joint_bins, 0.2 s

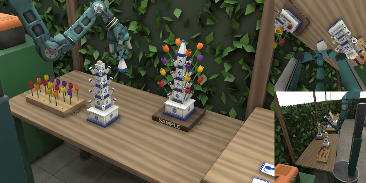R joints 24 13 116 -21 -90 -134, 468 -194 340, 25 6 -97, -30 95 -2, 10, tips 0 -13 152, 12 7 153, -12 7 152. Torso joints 834. Base. Camera -561 -1070 836, 71 54 -45, 60 -80 -1

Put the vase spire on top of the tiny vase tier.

121 128 168 134 91 110 0 128 128 128 128 128 128 128 128 128 128 128 128 128
